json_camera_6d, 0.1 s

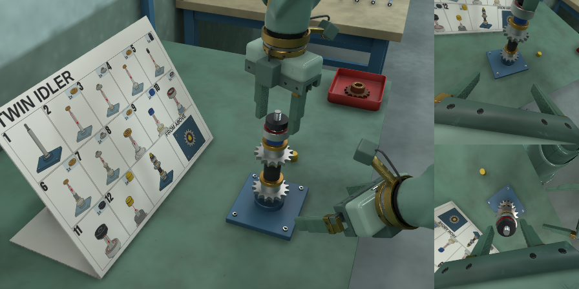R 98 -43 749, -1 80 60, 71 42 -56, 56. L 177 98 722, -47 16 87, 80 -36 49, 110. Base. Camera 610, 0 -80 -60
{"right": {"position": [0.098, -0.043, 0.749], "rotation": [0.704, -0.419, 0.573, 0.710, 0.422, -0.563], "gripper": 0.056}, "left": {"position": [0.177, 0.098, 0.722], "rotation": [-0.388, -0.921, -0.043, 0.795, -0.358, 0.489], "gripper": 0.110}, "base": [0.000, 0.000, 0.000]}

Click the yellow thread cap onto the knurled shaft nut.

{"right": {"position": [0.098, -0.052, 0.743], "rotation": [0.704, -0.419, 0.573, 0.710, 0.422, -0.563], "gripper": 0.056}, "left": {"position": [0.177, 0.098, 0.722], "rotation": [-0.388, -0.921, -0.043, 0.795, -0.358, 0.489], "gripper": 0.110}, "base": [0.000, 0.000, 0.000]}
